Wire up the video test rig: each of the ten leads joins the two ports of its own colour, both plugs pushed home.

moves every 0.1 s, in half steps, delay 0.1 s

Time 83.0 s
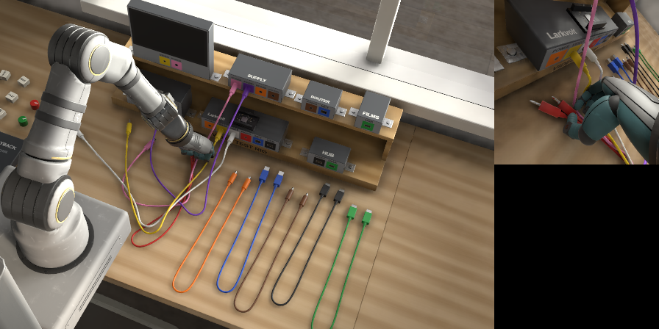C556 R480841486482597514597520486001t515528591i516548589m505536562e435721456

R496512498
Rm500500499
hold
hold
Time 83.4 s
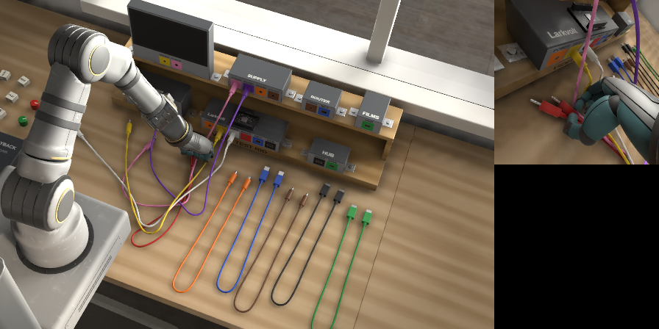C556 R480841486482597514597520486001t515528591i516546588m505537560e435721457

Ri499500502
Rt500501499i499504503m500500501
Rt499497500i498508504m500500502
Rt499495500i498510504
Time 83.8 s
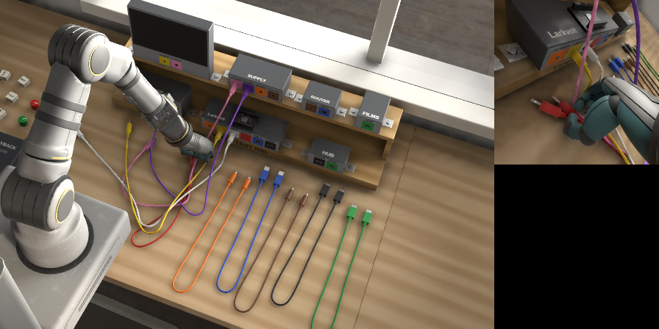C556 R480841486482597514597520486001t515528590i516547588m505537560e435722457

Rt499494501i498510504
R498508496498500502500t500495501i498509504m500500501
hold
Rt500498500i498507504
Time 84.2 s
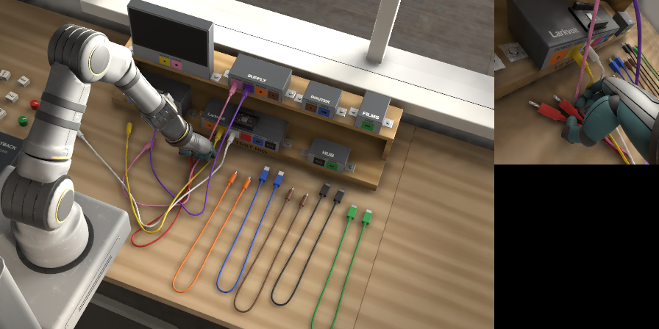C556 R480842486482597514597520487010t514523591i515554589m505537562e435722457

hold
hold
R497496492i498506504
R497484488498500504500t501501500i498506505
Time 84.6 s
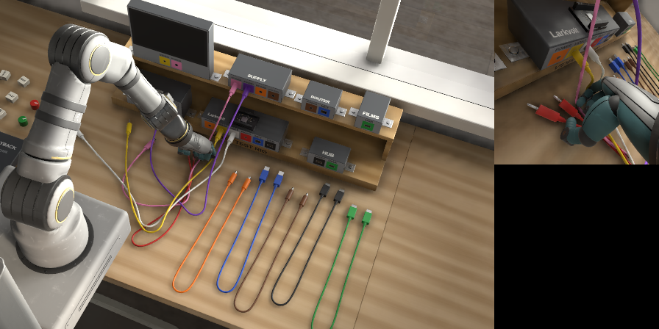C556 R480841486482597514597520487012t514521590i515556590m505537562e435721456

R496468484
R496460482t500501500
R498458482498500502500i499501501
R499464486i500498499
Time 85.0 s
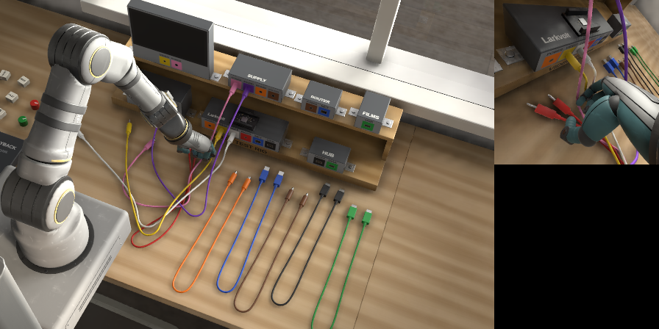C556 R479837484481597513597521487014t515522590i513561594m505537562e436717452

Ri501496497
R500492496i501496497
R500498500i501497498
hold
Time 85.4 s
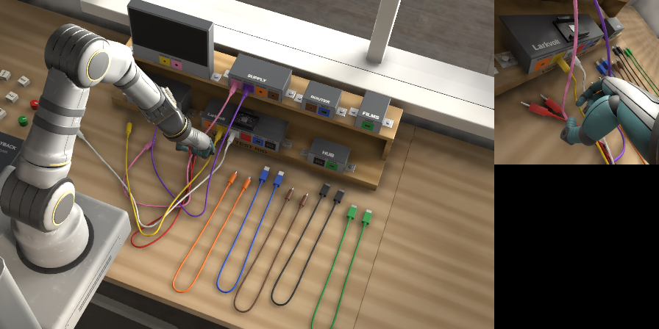C556 R479832482480597513597522487013t514522590i514558592m505537562e436713448

hold
R498478500
R494454499500496498500
R485424495502492496500
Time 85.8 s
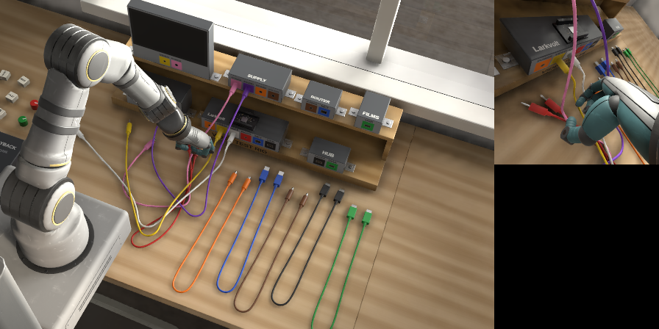C556 R479830482480597513597522487012t514522590i515557592m505537562e436713447

R477404494503486494500
R469388493503482492500
R463382492505478491500
R461386490505478491500
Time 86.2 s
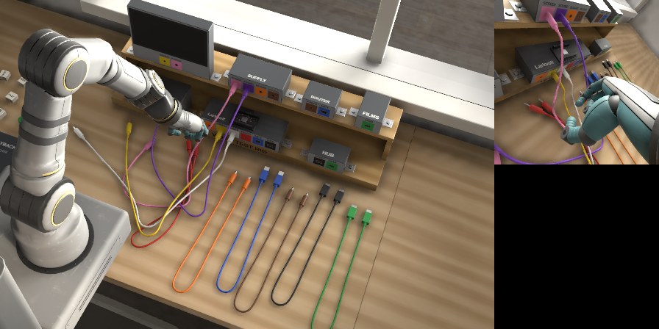C556 R475812481483598513598517496012t514522590i515557592m505537562e430703434

R463394490505478493500
R469416493503482494500
R477440494504486496500
R488468499
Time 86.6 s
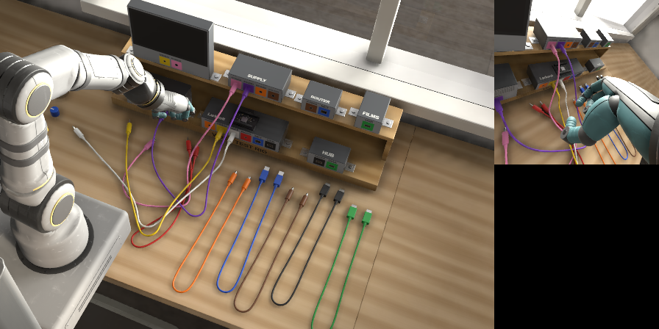C556 R468793479487598515599512510012t514522590i515557592m505537562e419696413

R496486500
hold
hold
hold
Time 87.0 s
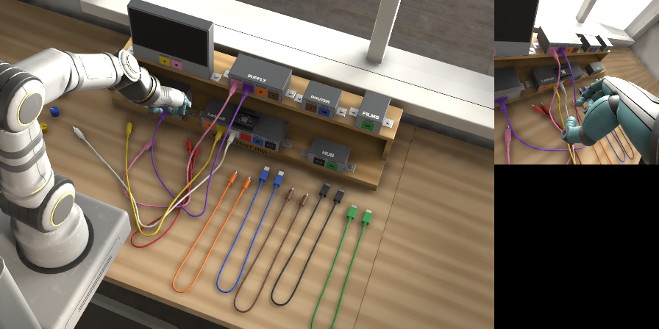C556 R467791479487598515599512511012t514522590i515557592m505537562e418696411

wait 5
B495500500
B483501500
B468503500
B459504500
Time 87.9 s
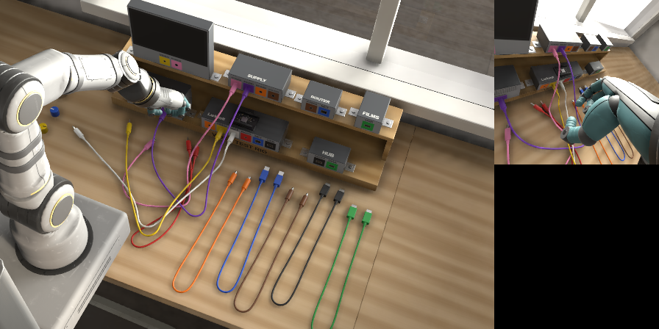C556 R465792476486598514599512511012t514522590i515557592m505537562e415696405

B460503500
B472502500
B488501500
hold
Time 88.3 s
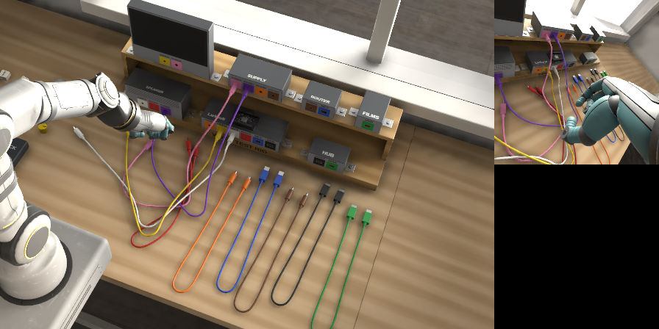C556 R458791462487598515599512511012t514522590i515557592m505537562e409696395

hold
R502500500
hold
hold
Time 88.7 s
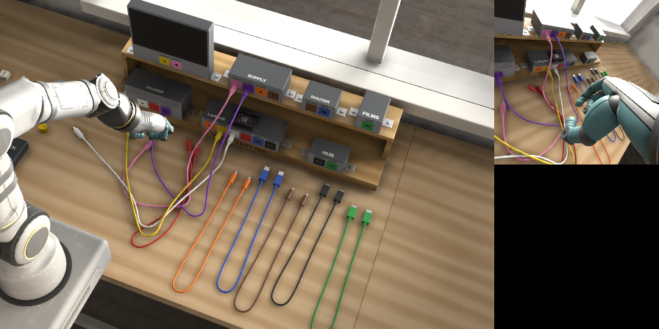C556 R458792463487598515599512511012t514522590i515557592m505537562e409696395

hold
R499500510497496490500
R496500520494492480500
R496508537493490473500
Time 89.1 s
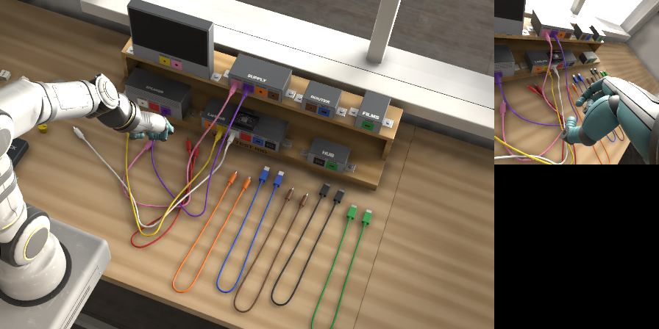C556 R458792463488598514599511512012t514522590i515557592m505537562e409696395

R501518550495488468500
R513536565499488470500
R524552574501488474500
R532566577502490482500
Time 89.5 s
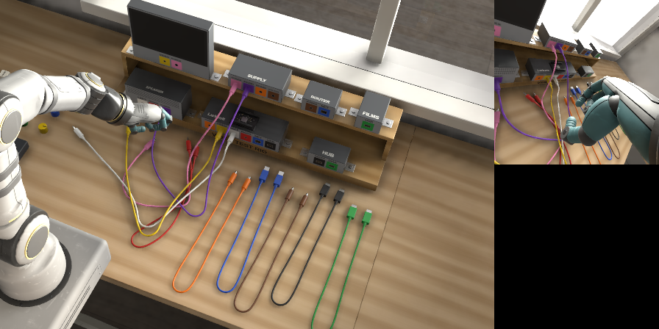C556 R459795471505599510598493518012t514522590i515557592m505537562e412697404

R538576575505494485500
R539582570505496489500
R539586564505496491500
R531590553505498493500
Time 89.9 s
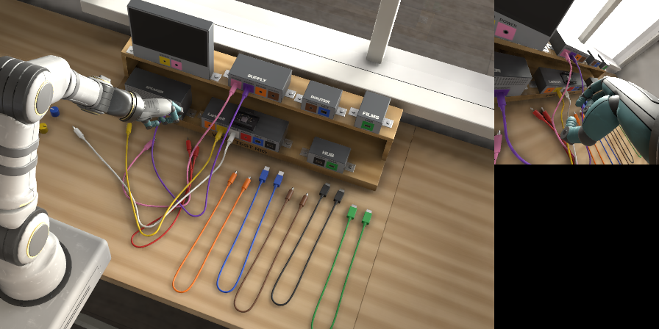C556 R465808485515598512596483523012t514522590i515557592m505537562e419705423

R526592540504498496500
R530586517
R538574498
R543550486502500500500
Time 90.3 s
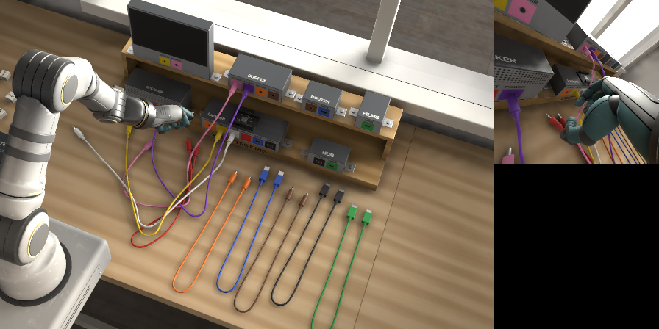C556 R470824493517597514595480524012t514522590i515557592m505537562e425718437

R539528484
R527510487
hold
R504500498
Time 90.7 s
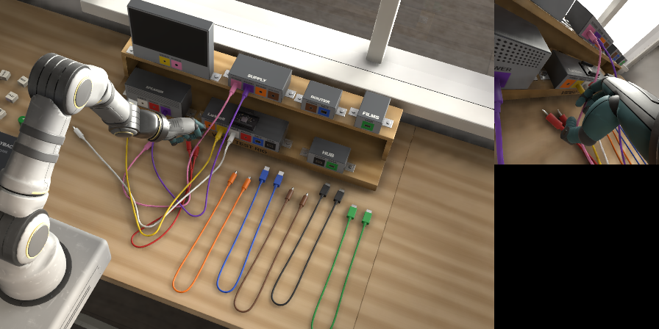C556 R477831490517597515595479524012t514522590i515557592m505537562e429722440

hold
hold
R499516508
R497532514
R498544516500498500500
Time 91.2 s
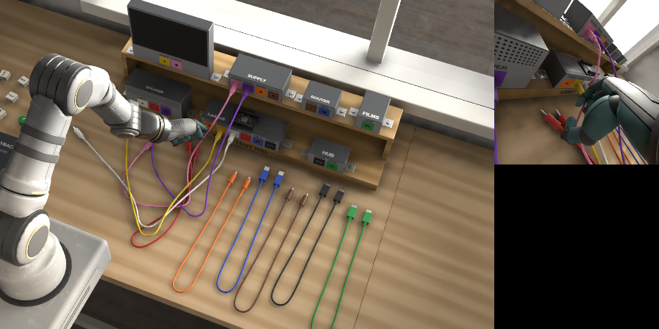C556 R477832491517597515595479524012t514522590i515557592m505537562e429725441

R499546510
R500542504
R500532502
R500518500
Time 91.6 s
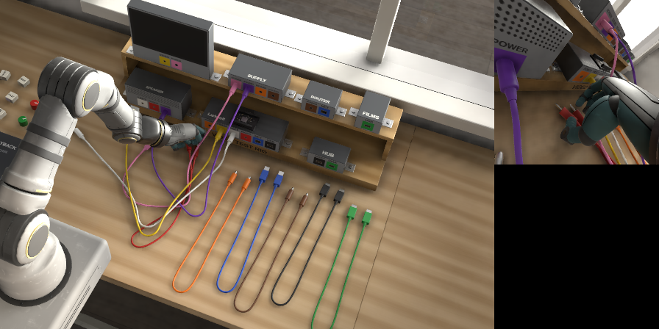C556 R477840493517597515595479524012t514522590i515557592m505537562e431730444

hold
hold
Rt500501500i500497500
Rt500503500i500495500
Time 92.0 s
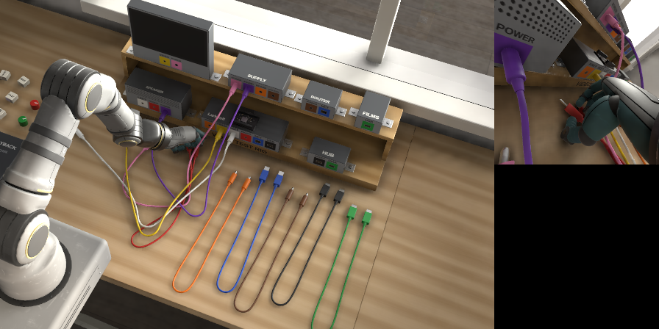C556 R477842493517597515595479524012t514523590i515557592m505537562e431731445

hold
Rt501503500i501495500
Rt501503500i501495500
Rt500503500i500495500
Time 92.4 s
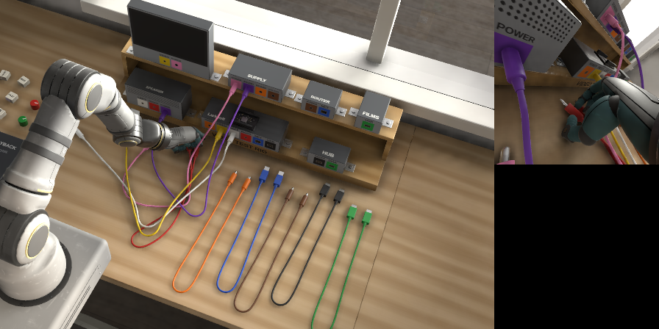C556 R477842493517597515595479524007t514525590i515552592m505537562e431731445

Ri500495500
Rt500498500i500499499
Rt501506497i502492496m500500499
Rt502514493i503486491m500500497
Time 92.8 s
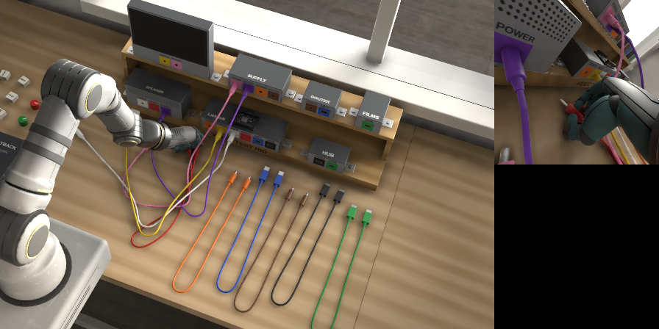C556 R477842493517597515595479524004t515526590i515548592m505537562e431732445

Rt503520489i504482487
R500502500i503483488m500500497
R500504500m500500497
hold
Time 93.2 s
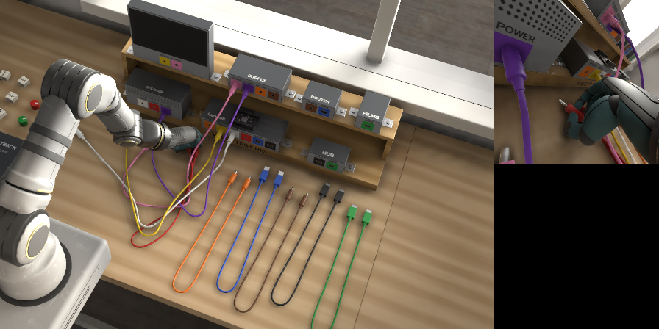C556 R477842493517597515595479524001t515528589i516546591m505537559e431732445

Rt502518490i504482488m500500497
Ri504482487
R502502500
Rt502519489m500500498
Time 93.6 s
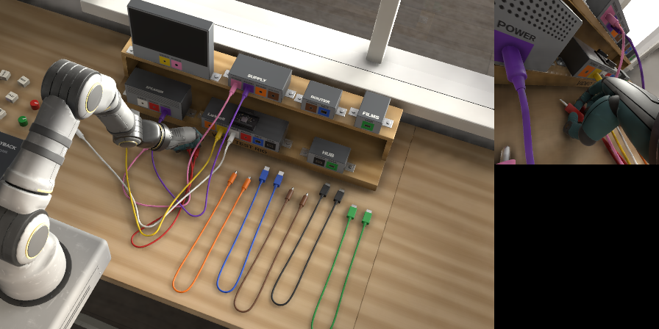C556 R477842493517597515595479524000t515529590i516546591m505537556e431732445

hold
R500490498
R498472498m500501498
R492450497502506500500
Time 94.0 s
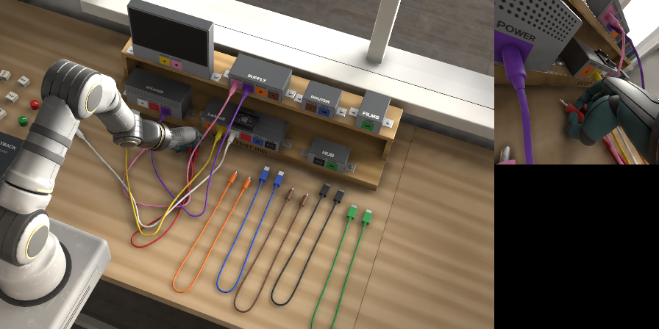C556 R477841492517597515595479524000t515529590i516546592m505537554e431730444

R481432494504512500500
R465436491506522497500
R449452493506530497500
R433472493502536496500
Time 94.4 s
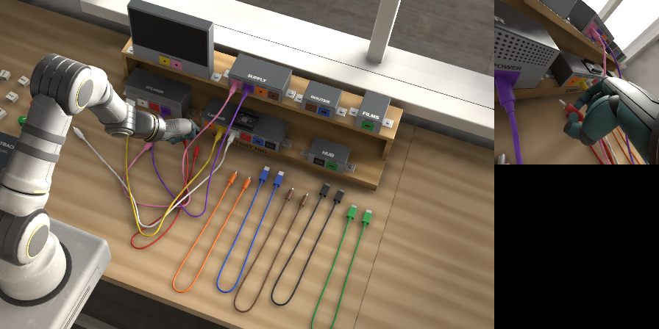C556 R474832492519597517596478518001t515529590i516546592m505538552e428724441

R423480492498540496500
R417486490494542497500
R417488490494542497500
R421492490496542498500
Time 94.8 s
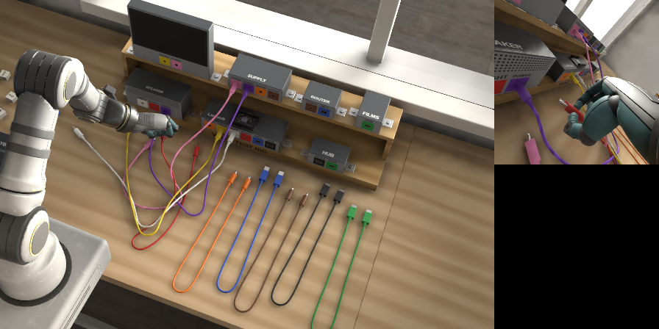C556 R459827490525596510597475491001t514529590i516546592m505538552e420723443

R429496491496540498500
R448504499498534500500
R469516509498524500500
R487518513500514500500
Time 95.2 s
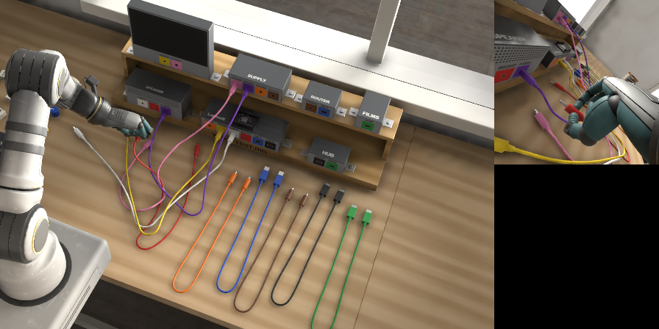C556 R448826488528596503592474472001t514529590i516546592m505538552e416725446

hold
R500504502500502500500
hold
R502500500
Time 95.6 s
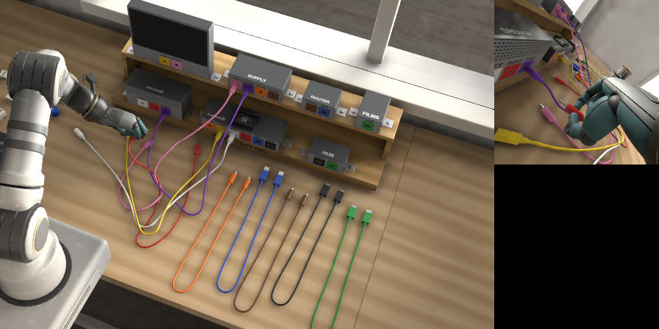C556 R446829490528596501590474466001t514529590i516546592m505538552e416729448

hold
R505504510500500498500
R510510523502500496500
R514516537501500494500
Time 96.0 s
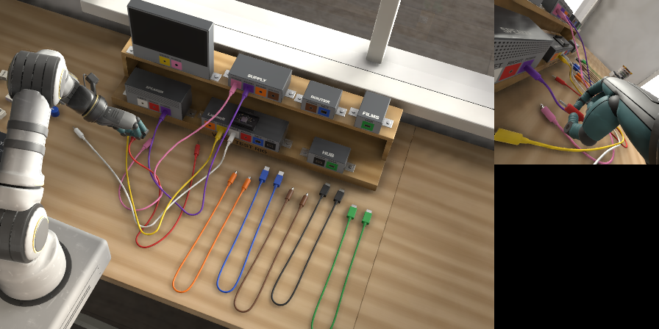C556 R446829490528596501590474466001t514529590i516546592m505538552e416730448

R519520544503500492500
R519518548503500492500
R519512550
R517506545
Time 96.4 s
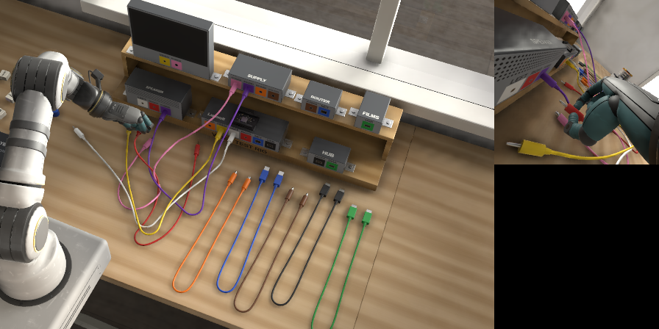C556 R449832498533595502589470465001t514529590i516546592m505538552e415737452

R515502533
R510500519
R505498510
hold
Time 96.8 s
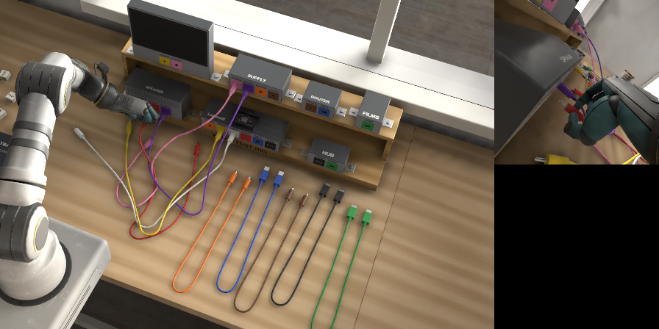C556 R452833505533594502589469465001t514529590i516546592m505538552e415743454

hold
R502498502
R503498506
R503498510
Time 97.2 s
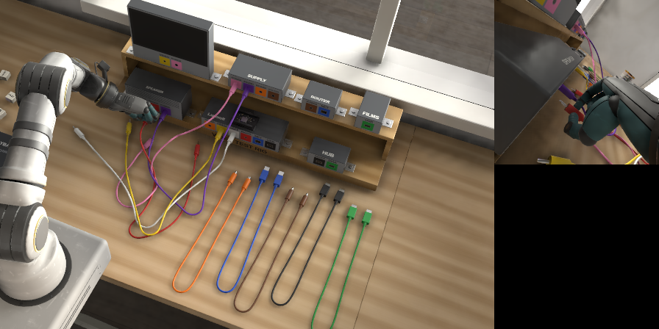C556 R452833505533594502589469465001t514529590i516546592m505538552e415743454

R505498514
R505498514
R505500512
R505500510
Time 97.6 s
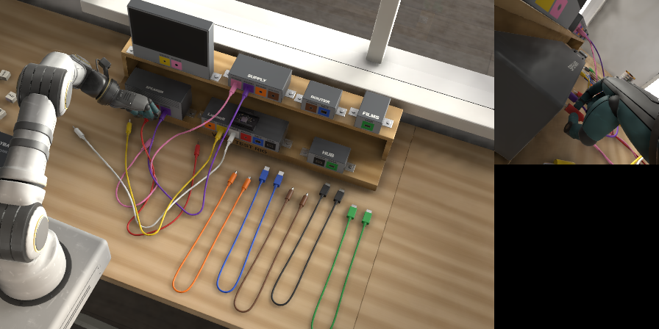C556 R453833508533594502589470465001t514529590i516546592m505538552e415745455

hold
hold
R502500502
hold
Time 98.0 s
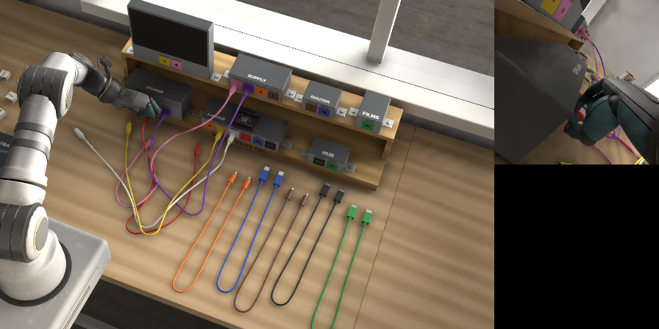C556 R453833509533594502589469465001t514529590i515546592m505538552e415746455

hold
R503498508t504522486i505479483
R506498516t505524484i506477481
R504500520t505525483i506477480
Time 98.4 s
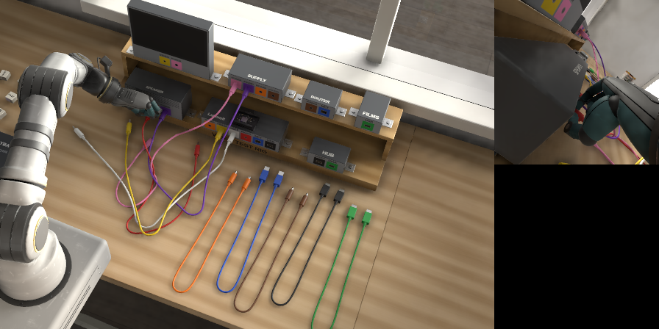C556 R453833509533594502589469465000t514529590i516547592m505538552e415746455

R504502522
R502502524500498500500i506476479
R505502526
R502504522
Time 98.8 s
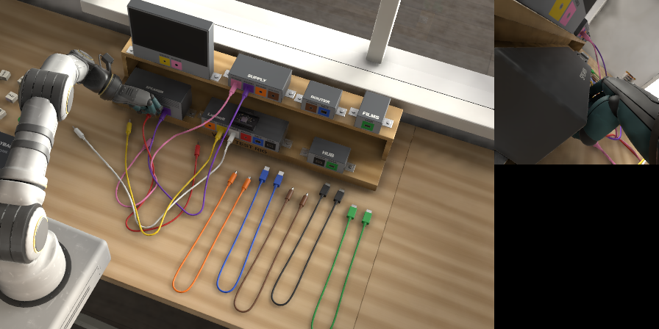C556 R454833511534594502588469465000t513530590i515547592m505538552e415749455

hold
hold
hold
hold
R501502506t507526478i507473474
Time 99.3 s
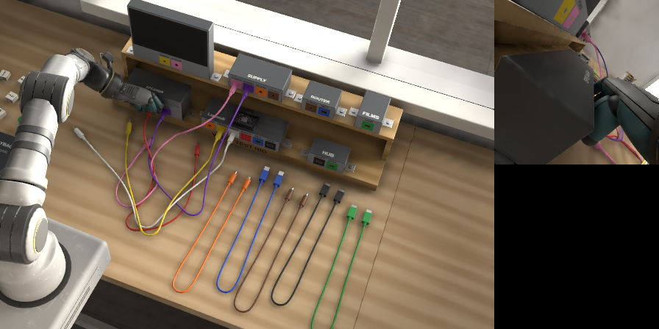C556 R454833512534594502588469465000t512530590i515547592m505538552e415750456

R500500498500500500500t506522485i506477482
R500500498t502508496i502490495
Rt499499500i500500501
Rt499499500i500501500
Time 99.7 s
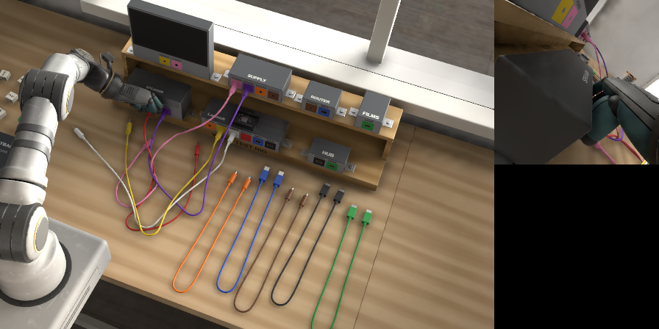C556 R454832512534594503588469465000t512530590i516548593m505538552e415749456

Rt500498500i500501500
Rt500498500i500501499
Rt500494500i499506499m500500502
Rt501492501i499508498m500499505
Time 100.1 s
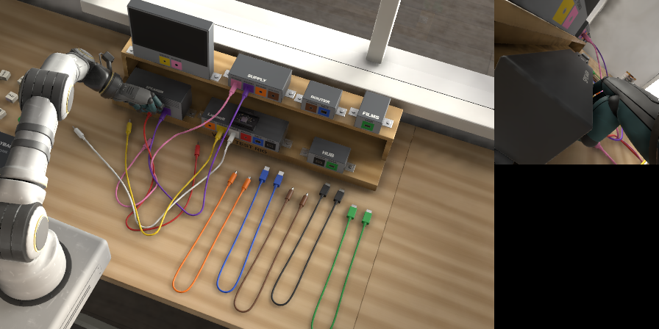C556 R454833512534594503588469465004t512527590i515551593m505538552e415749456

R502500498t502495500i499508498
Rt502499500i499503499m500500505
R502496498i500499500m500500505e508498499
R497486490t501501500
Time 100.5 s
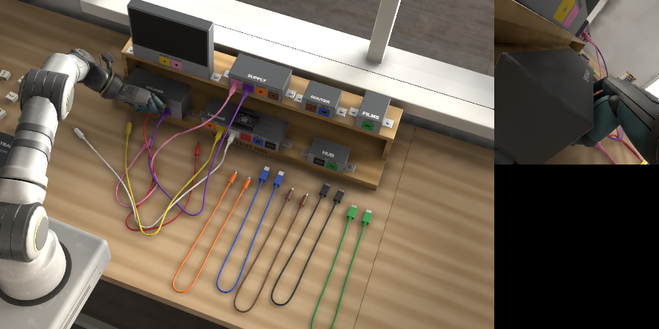C556 R454833512534594502588469465013t513522590i514558591m505537558e415749455

R494474479m500499503
R486464463m500500502
R483458451
R478458442
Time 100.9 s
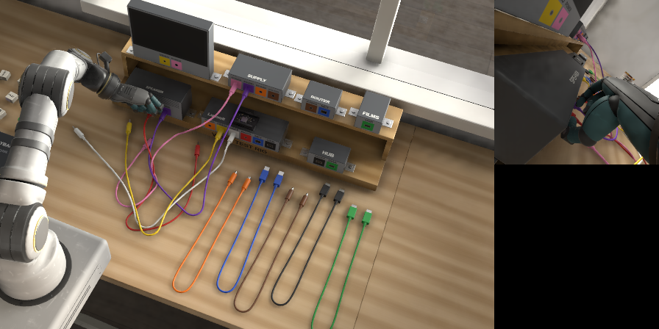C556 R452828508534594503588469465011t514523590i514556591m505536562e416740453

R478462440
R481470448
R486478459
R494488477
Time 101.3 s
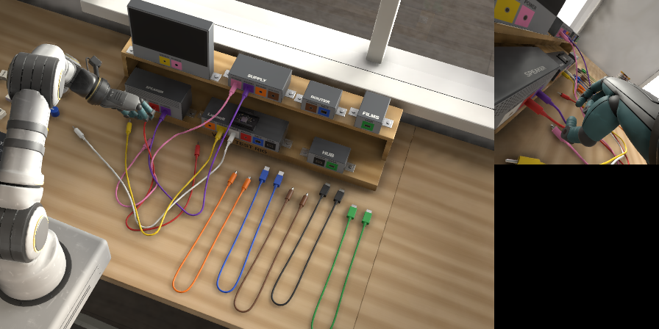C556 R448822498534594503589469465011t514523590i514556591m505537562e414729448

hold
R500498498
hold
hold
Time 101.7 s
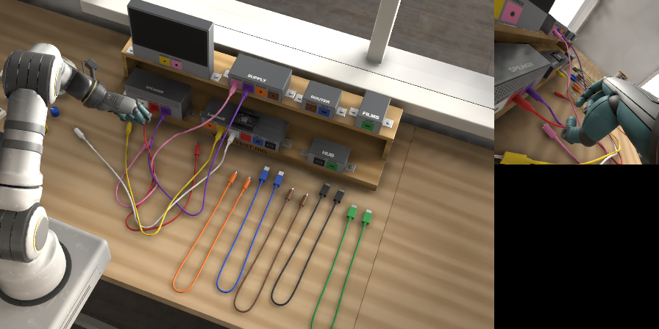C556 R447821496534594502588469465011t514523590i514556591m505537562e414728448

hold
B500499500
B502492500
B504481500
B505476500
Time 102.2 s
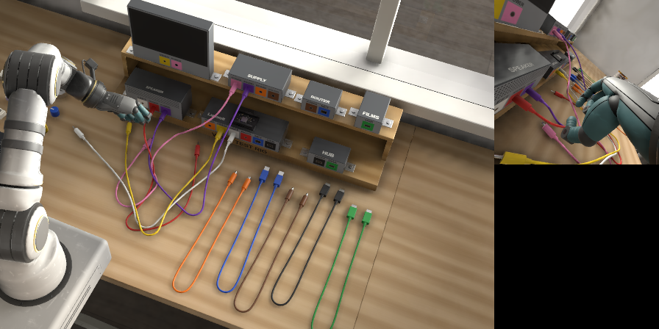C556 R448821495534594502588469465011t514523590i514556591m505537562e415728448

B504482500
hold
hold
hold
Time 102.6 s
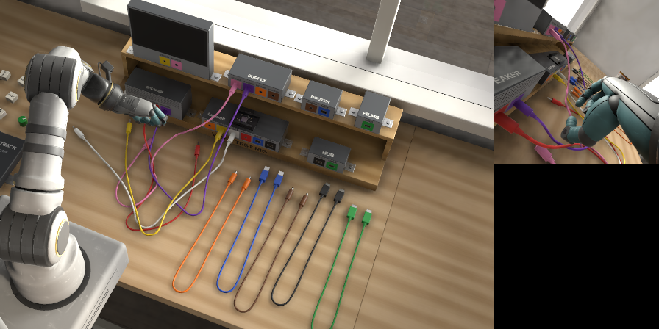C556 R456821494533594502589469465011t514523590i514556591m505537562e423728446

hold
hold
hold
hold
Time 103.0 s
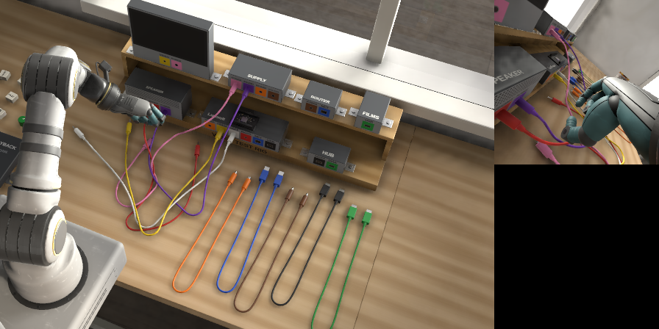C556 R455821494534594502588469465011t514523590i514556591m505537562e422728446

R515496488500494502500
R529494473500488504500
R550488453501482508500
R564486435501480512500
R572484420500478516500
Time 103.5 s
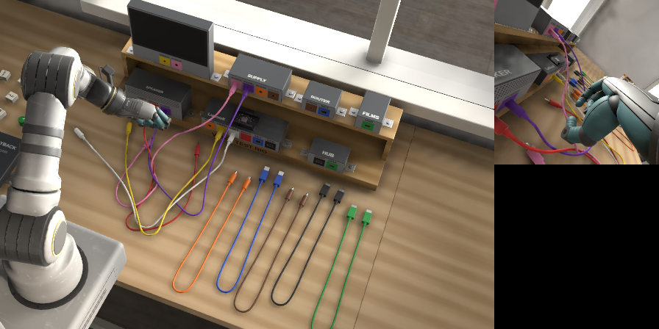C556 R461820489531595505592472472011t514523590i514556591m505537562e425720440

R574488414500480518500
R562504421498482516500
R550526441499488514500
R534548475499492508500
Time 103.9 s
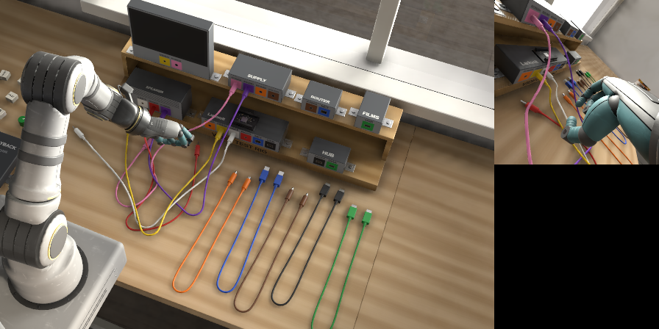C556 R473819474520598508597482484011t514523590i514556591m505537562e430712431

R525560510
R525554546
R529540569e526556542
R527522570
